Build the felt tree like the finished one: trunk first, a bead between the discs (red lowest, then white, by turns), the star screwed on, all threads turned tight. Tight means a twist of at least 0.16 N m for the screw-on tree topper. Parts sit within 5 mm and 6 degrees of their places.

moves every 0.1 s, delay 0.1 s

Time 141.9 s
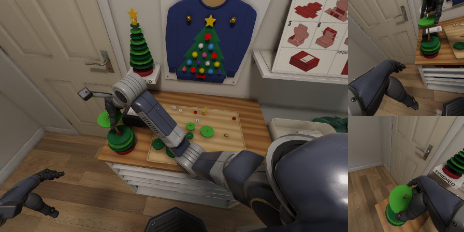C550 R438607337466592482454500589060t515497624i515600625m507545563r490542556l478542551e516617298 L410621274524597509537500407096t515512623i521394624m504394625r487393622l472396602e417612178 E478550

R502543499
R502540499
R501530499
R501519500
R502509500
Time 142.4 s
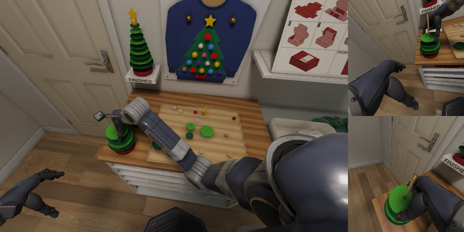C550 R438629338466592482454500589060t515497624i515600625m507545563r490542556l478542551e524625289 L410621274524597509537500407096t515512623i521394624m504394625r487393622l472396602e417612178 E478550

hold
hold
hold
R501500499t500507501i500493502
R501499499t499500500i500499500
R501498499t500498500i500501500
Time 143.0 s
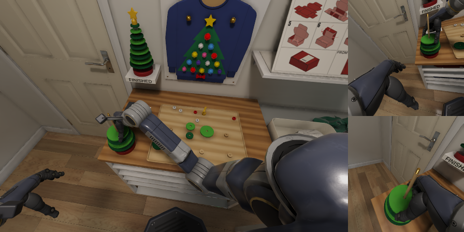C550 R438631338466592482454500589061t515497624i515601625m507545563r490542556l478542551e525625288 L410621274524597509537500407096t515512623i521394624m504394625r487393622l472396602e417612178 E478550

R501496499t500497500i500502499
R502490500t500497500i500504499
R503485500t500493499i500505499m500499503r500499502l500499501
R503489500i500506498m500499507r501497503l501498505
Ri500503499m500499508r500499506l500499503
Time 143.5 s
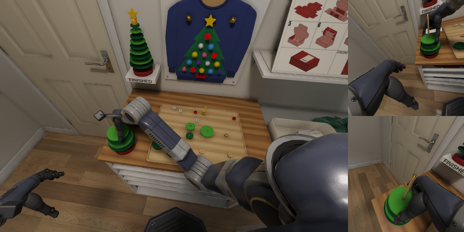C550 R438627338466592482454500589069t515489624i515604624m507544564r490542557l478542551e524624290 L410621274524597509537500407096t515512623i521394624m504394625r487393622l472396602e417612178 E478550

R501499500m500500506r500499504l501498505
Rm500500505r500500503l500500503
Rr500500502
Rr500500502l500500502
R507497502t500513502i500492502r500500504l501499503
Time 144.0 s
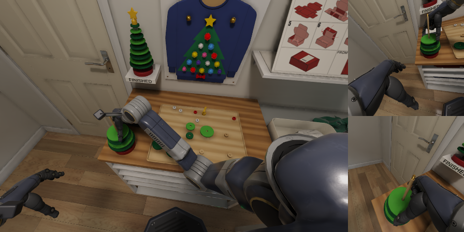C550 R438626338466592482454500589072t515487623i515606624m507543573r490540563l478540557e524624290 L410621274524597509537500407096t515512623i521394624m504394625r487393622l472396602e417612178 E478550

R516494507t500517502i500488502r500500503
R527493514t500515501i500488501
R537492520t500510500i500488500
R543494525500501500500t500510500i500489500
R544498529t500513500i500488500
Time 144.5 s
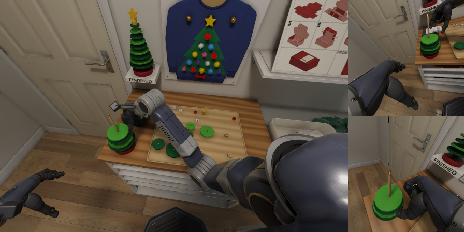C550 R451623345465592482454500589045t515506625i515589625m507543574r490540566l479539560e527625291 L410621274524597509537500407096t515512623i521394624m504394625r487393622l472396602e417612178 E478550

R542503530500501500500t500511500i500488500
R541508531500502500500t500509500i500488500
R540510531500502500500t500500499i500497500
R540510532500502500500t501514497i501485497m500500499r500500498l500500498
R540509532500502500500t500503500i500497500m500500501r500500501l500500499e513498509
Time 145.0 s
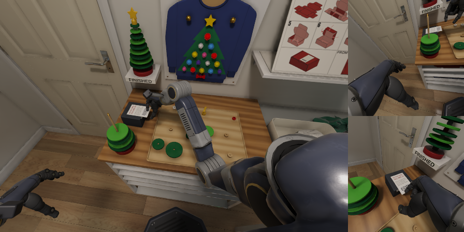C550 R474627363465592483457500590025t515519624i515574626m507543574r490540566l479539560e534625293 L410621274524597509537500407096t515512623i521394624m504394625r487393622l472396602e417612178 E478550

R540510532500502500500t500502500r500500501
R539510532501502500500t500507499i500493499m499500500r500501500
R539510531501502500500t500499500i500501500m499500500r500501500l500500501
R539513531500502500500r500499500
R537518530500502500500m500500501r500499500
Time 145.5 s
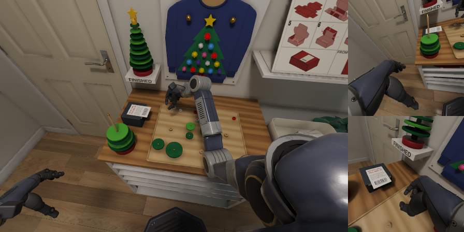C550 R495633381464592484460500592013t515527624i516567625m506543574r490541566l478539559e540623298 L410621274524597509537500407096t515512623i521394624m504394625r487393622l472396602e417612178 E478550

R533525526500502500500
R529532522
R521532517
R513527510
R507517504
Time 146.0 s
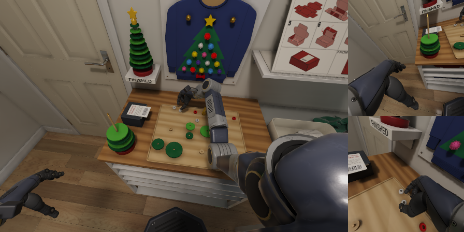C550 R510648393464592484462501592019t515523624i516570625m506543575r490540566l478539560e544620303 L410621274524597509537500407096t515512623i521394624m504394625r487393622l472396602e417612178 E478550

R503507501
hold
hold
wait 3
R500499499
R499499499
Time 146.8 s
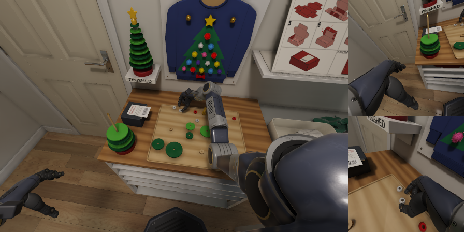C550 R511652394464592485462500592019t515523624i516570625m506543575r490540566l478539560e544620303 L410621274524597509537500407096t515512623i521394624m504394625r487393622l472396602e417612178 E478550

hold
R500499499
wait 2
R501505499
R501511499
R500513499
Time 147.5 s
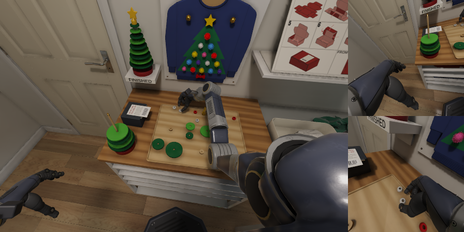C550 R511652394464592485462500592019t515523624i516570625m506543575r490540566l478539560e544620303 L410621274524597509537500407096t515512623i521394624m504394625r487393622l472396602e417612178 E478550

R500511499
R500507499
hold
hold
hold
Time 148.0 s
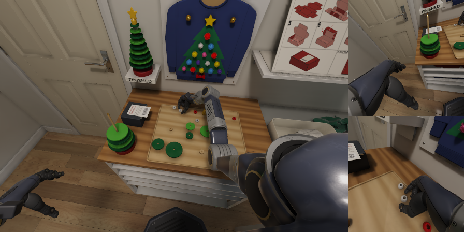C550 R511657394464592485462500592019t515523624i516570625m506543575r490540566l478539560e544621302 L410621274524597509537500407096t515512623i521394624m504394625r487393622l472396602e417612178 E478550

R501499500t500505500i500496500
R501500500
hold
Rt500503500i500496500
R501499499t500503500i500496500
Rt500503500i500496500
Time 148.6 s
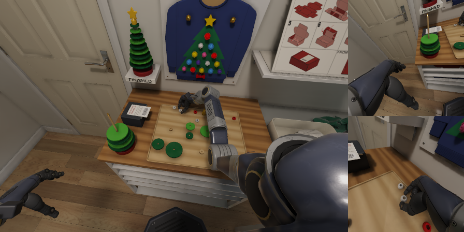C550 R511657394464592485462500592011t515529624i516565625m506543575r490540566l478539560e544621302 L410621274524597509537500407096t515512623i521394624m504394625r487393622l472396602e417612178 E478550

Rt500503500i500496500
Rt500499500i500499500
Rt500503499i500495499m500500499r500501499l501500499
Rt500506498i500493498m500500497r500500497l501500497
R500495499i500494498
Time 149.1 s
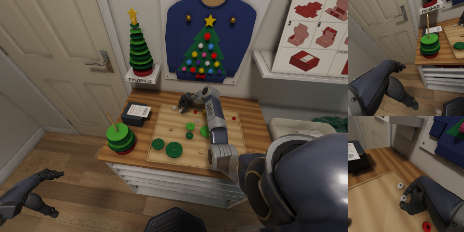C550 R511657394464592485462500592008t515530624i516562626m506543574r490540565l479539559e544621302 L410621274524597509537500407096t515512623i521394624m504394625r487393622l472396602e417612178 E478550

R500488499t501507498i501494498m500500497r500500497
R498474497m500500497r500500497l500500498
R494461494m500500497l500500498
R488454488m500500497r500500497l500500498
R481454483t500506499m500500497l500501498
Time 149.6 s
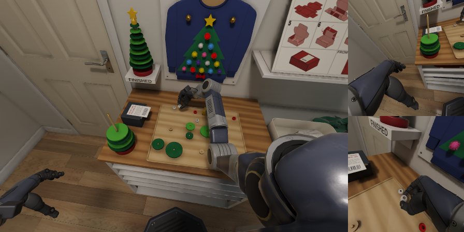C550 R508642392464592485462500593007t515531624i516562625m506544569r490540560l479539555e543620303 L410621274524597509537500407096t515512623i521394624m504394625r487393622l472396602e417612178 E478550

R474460478500499500500
R469466474500498500500m500500497r500501498l500501498
R467471471500498500500
R466473470500498500500
R465474469499498500500m500501499r499502499l500501499
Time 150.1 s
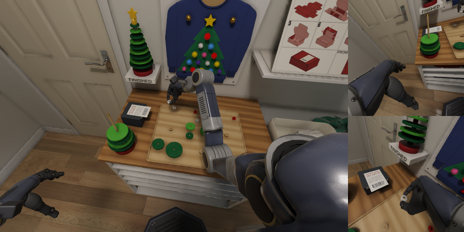C550 R493625379464592485460499592007t515531624i516562625m506544565r490541558l478541553e540621302 L410621274524597509537500407096t515512623i521394624m504394625r487393622l472396602e417612178 E478550

R465474469499498501500
R465474470500498501500
R465474470500498500500
R465474470500498500500
R465474470500498500500
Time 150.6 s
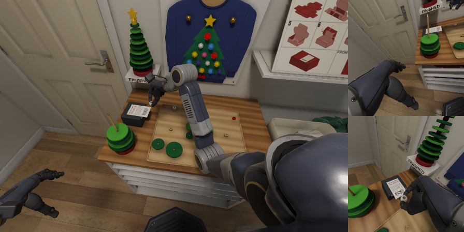C550 R473610363465592484457500590008t515531624i516562625m506545564r490542557l478542552e532620302 L410621274524597509537500407096t515512623i521394624m504394625r487393622l472396602e417612178 E478550

R465474470500498500500
R465475470500498500500
R465478468
R466482469499499501500
R472489475
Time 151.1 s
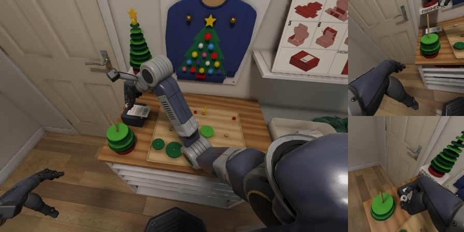C550 R453597346465592483455500589008t515531624i516562625m506545564r490542557l478542552e521614305 L410621274524597509537500407096t515512623i521394624m504394625r487393622l472396602e417612178 E478550

R480494482
R491497491
R499499497
Rt502507498
hold
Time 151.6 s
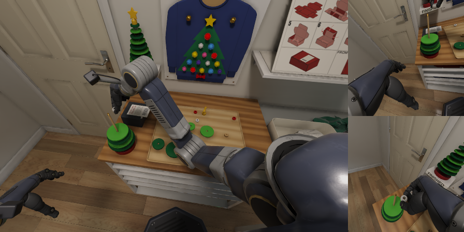C550 R446595340465592482454500589008t515531624i516562625m506545564r490542557l478542552e516612304 L410621274524597509537500407096t515512623i521394624m504394625r487393622l472396602e417612178 E478550

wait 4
R502499500
hold
hold
Rt500506499i501493498
R502500499
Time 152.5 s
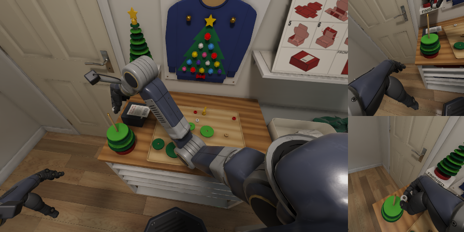C550 R446595340465592482454500589007t516531624i516562625m506545564r490542557l478542552e516612304 L410621274524597509537500407096t515512623i521394624m504394625r487393622l472396602e417612178 E478550

R494500498
R481501495e493494502
R478502494
R486503496501500500500
R496505498
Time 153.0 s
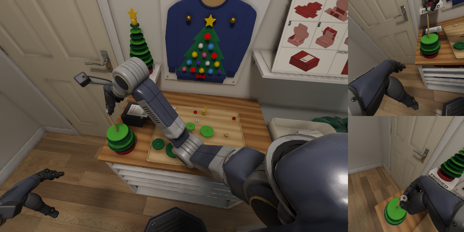C550 R439596338465592482454500589008t515531624i516562625m506545564r490542557l478542552e513611304 L410621274524597509537500407096t515512623i521394624m504394625r487393622l472396602e417612178 E478550

R501509499
R502510500
R502509500
R501505499
R501502499
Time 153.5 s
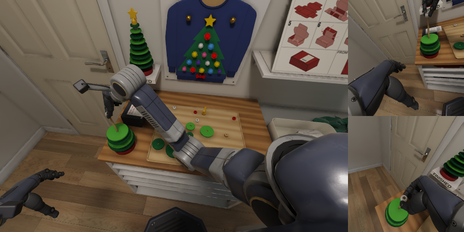C550 R438600338465592482454500589008t515531624i516562625m506545564r490542557l478542552e515613302 L410621274524597509537500407096t515512623i521394624m504394625r487393622l472396602e417612178 E478550

hold
hold
hold
R501510499
R501521499
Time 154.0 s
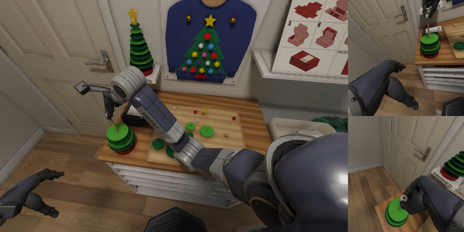C550 R438602338465592483454499589008t515531624i516562625m506545564r490542557l478542552e515613302 L410621274524597509537500407096t515512623i521394624m504394625r487393622l472396602e417612178 E478550

R502531500
R502538500
R502541500
R501538499
R501528499
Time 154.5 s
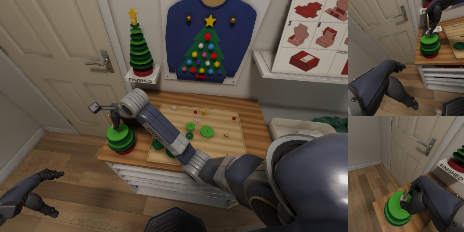C550 R438621338465592482454500589008t515531624i516562625m506545564r490542557l478542552e522621294 L410621274524597509537500407096t515512623i521394624m504394625r487393622l472396602e417612178 E478550

R501517499
R501508500
hold
hold
R501500499t500505499i500495499
R501499499t500502500i500498500
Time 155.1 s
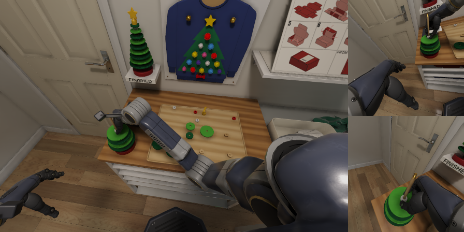C550 R438628338465592483454500589008t516531624i516562625m506545564r490542557l478542552e525624291 L410621274524597509537500407096t515512623i521394624m504394625r487393622l472396602e417612178 E478550

R502498500t500499500i500501500
R504496501t500498500i500502500
R514490505t500497500i500503500
R525485510t500496500i500504500
R537486512t500488500i500512500m500498503r500499504l500500502
R545489509t500481500i500519500m500498504l501498505
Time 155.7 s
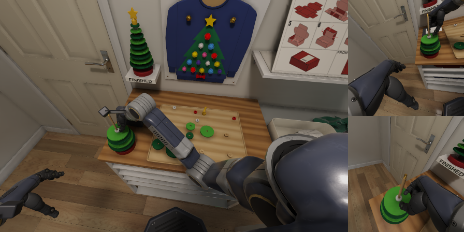C550 R445623341465592483454499589014t515526624i516567625m506544564r490542557l478542552e528625291 L410621274524597509537500407096t515512623i521394624m504394625r487393622l472396602e417612178 E478550

R549497502500498500500t500475500i500525500m500499507l500499504
R549505495500497500500t500473499i500523500m500500506r500500502
R548512489499497499500t500481499i500516499m500501505r500500502l500500502
R546516485499497499500i500510499
R544518484500497500500r500500502
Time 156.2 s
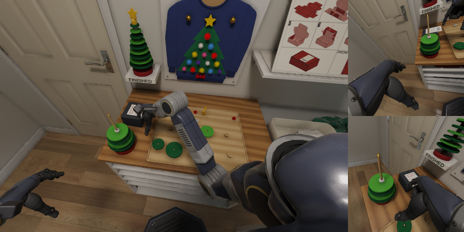C550 R469624341466592481452500587061t515494624i515598626m506543573r490541562l478540556e537629283 L410621274524597509537500407096t515512623i521394624m504394625r487393622l472396602e417612178 E478550

R543519485500497500500m500500501r500500502l501500501
R542523485500497500500
R540527486500497500500r500500502l500500501
R535532488r500499501l500499501
R529535490r500499501
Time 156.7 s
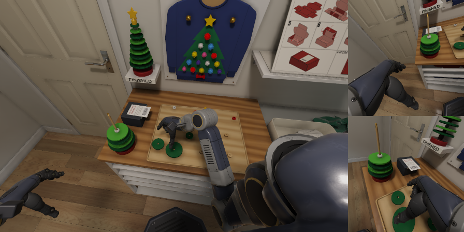C550 R492637333466592480447499585067t515491624i515603625m506543574r490541565l478540558e545633261 L410621274524597509537500407096t515512623i521394624m504394625r487393622l472396602e416612178 E478550

R520531492
R512522495
R505512498
hold
hold
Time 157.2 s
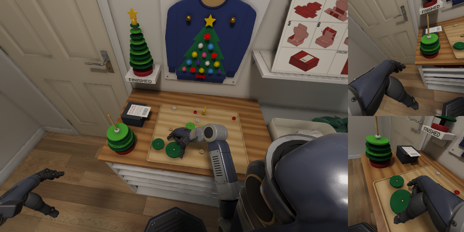C550 R501651329467592479447499584067t515491624i515603625m506543574r490540566l478539559e546632248 L409621274524597509537500407096t515512623i521394624m504394625r487393622l472396602e416612179 E478550

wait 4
R500499499
hold
hold
hold
R501506499
R501511499
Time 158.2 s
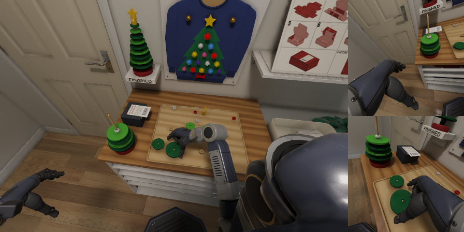C550 R501651329467592480447500585067t515491624i515603625m506543574r490540566l478539559e546632248 L410621274524597509537500407096t515512623i521394624m504394625r487393622l472396602e416612179 E478550

R500513499
R500511499
R501506499
hold
R501500500
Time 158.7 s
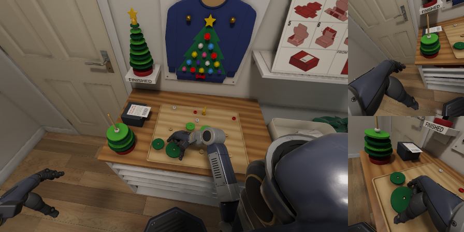C550 R501656329467592479447500584067t515491624i515603625m506543574r490540566l478539559e547632246 L410621274524597509537500407096t515512623i521394624m504394625r487393622l472396602e416612179 E478550

hold
Rt500506501i500496501
R501500499t500507501i500495501
Ri500495500
R501500500t500504500i500496500
Rt500503500i500496500
Rt500503500i500495500
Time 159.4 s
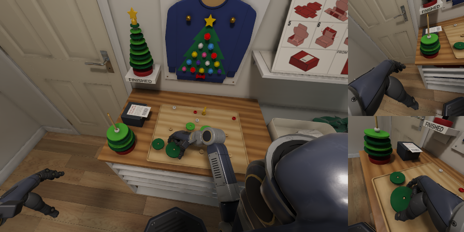C550 R501656329467592479447500585056t515499625i515596626m506543574r490540566l478539559e547632246 L410621274524597509537500407096t515512623i521394624m504394625r487393622l472396602e416612179 E478550

Rt500503500
Ri500498500
Rt500508501i500494501m500500498r500500498l501500499
R501496499t500513501i500489501m500500497r500500497l501501497
R500489499i500488501m500500497
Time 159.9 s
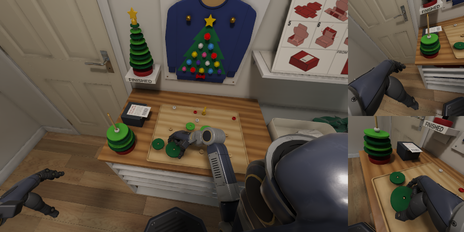C550 R501656329467592479447500585053t515501625i515593626m506543573r490540565l479539559e547632246 L410621274524597509537500407096t515512623i521394624m504394625r487393622l472396602e416612179 E478550

R498475500t500513500i500486501m500500497r500500497l501500497
R494462501m500500497r500500497l501500498
R488455502m500500497l500500498
R483454503i501487501m500500497r500501497l500500498
R478456505500501500500
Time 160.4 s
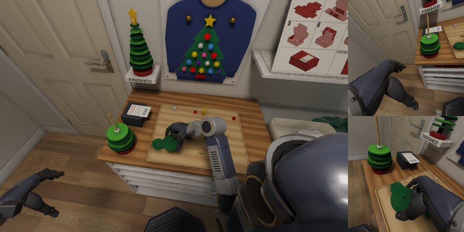C550 R497639330467592480447499585052t515501625i515592626m506543568r490540560l479540555e546633255 L409621274524597509537500407096t515512623i521394624m504394625r487393622l472396602e416612179 E478550

R473458506500502500500m500500497r500501497l500501498
R470461507499503500500
R467463508m500500497r500501498l500501498
R466464508500502501500
R467464507501503501500
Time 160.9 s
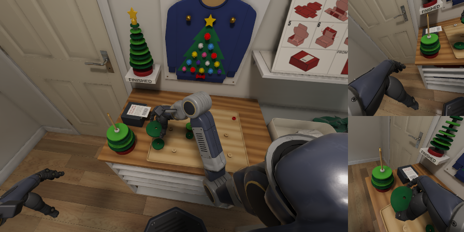C550 R481617334466592480450500587052t515501625i515593626m506543564r490542557l478541552e540631280 L410621274524597509537500407096t515512623i521394624m504394625r487393622l472396602e416612178 E478550

R466465507500503500500m500501499r500501499l500501499
R465466508500502500500
R462471509501502501500
R462478509e477477524
R469486507
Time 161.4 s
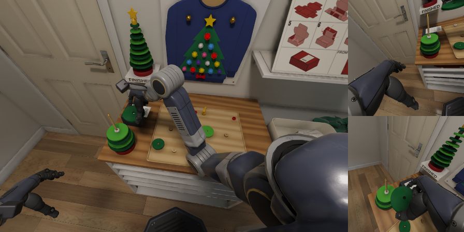C550 R460599339465592482454500589052t515501625i515593626m506544563r490543556l478542551e526619300 L410621274524597509537500407096t515512623i521394624m504394625r487393622l472396602e417612178 E478550

R478493505
R489497502
hold
hold
hold
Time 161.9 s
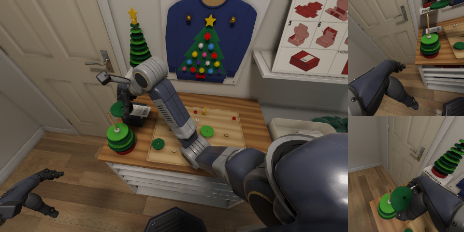C550 R452596341465592483454499589052t515501625i515593626m506544563r490543556l478542551e520614305 L410621274524597509537500407096t515512623i521394624m504394625r487393622l472396602e417612178 E478550

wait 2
R501499500
R494499498
R482500495
R474501492500500499500
R472501492
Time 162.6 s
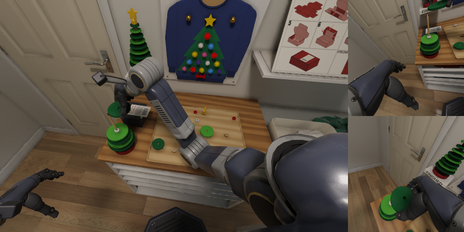C550 R446596340465592482454500589052t515501625i515593626m506544563r490543556l478542551e517612305 L410621274524597509537500407096t515512623i521394624m504394625r487393622l472396602e417612178 E478550

R477501494
R488502496
R497504498500500501500
R501509499
R502511499
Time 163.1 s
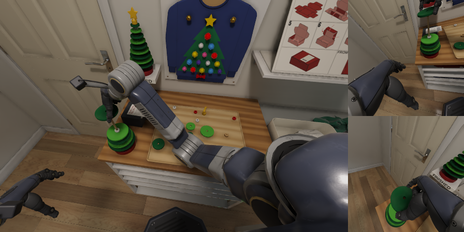C550 R438598338466592482454500589052t515501625i515593626m506544563r490543556l478542551e514611304 L410621274524597509537500407096t515512623i521394624m504394625r487393622l472396602e417612178 E478550

R502509500
R501505500
hold
hold
hold
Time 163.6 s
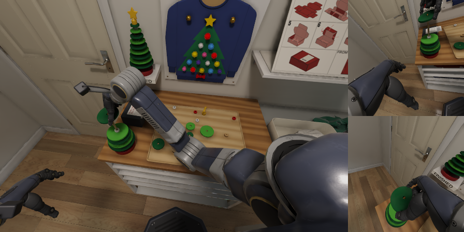C550 R437602338465592483454499589052t515501624i515592626m506544563r490543556l478542551e515613303 L410621274524597509537500407096t515512623i521394624m504394625r487393622l472396602e417612179 E478550

R502499500
R502497500
R502497500
R502498499
R502501499
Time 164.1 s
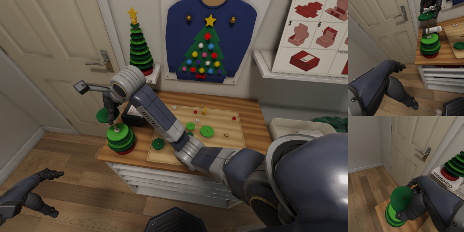C550 R438601338465592482454500589052t515501624i515592626m506544563r490543556l478542551e515613303 L410621274524597509537500407096t515512623i521394624m504394625r487393622l472396602e417612178 E478550

R502504499
hold
hold
hold
R501508499
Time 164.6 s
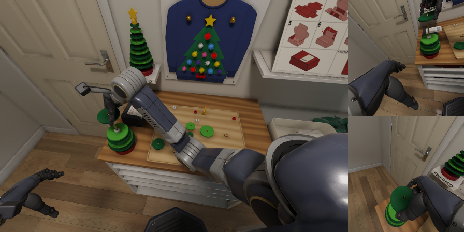C550 R438602338465592482454500589052t515501624i515592626m506544563r490543556l478542551e516613302 L410621274524597509537500407096t515512623i521394624m504394625r487393622l472396602e417612178 E478550

R501519499
R502529499
R502535500
R502536500
R501533499
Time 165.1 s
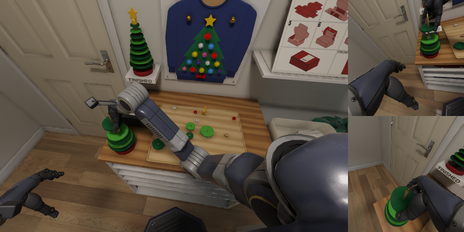C550 R438616338465592482454500589052t515501624i515592626m506544563r490543556l478542551e520619297 L410621274524597509537500407096t515512623i521394624m504394625r487393622l472396602e417612178 E478550

R501524499
R501515499
R502506500
R502501500
hold
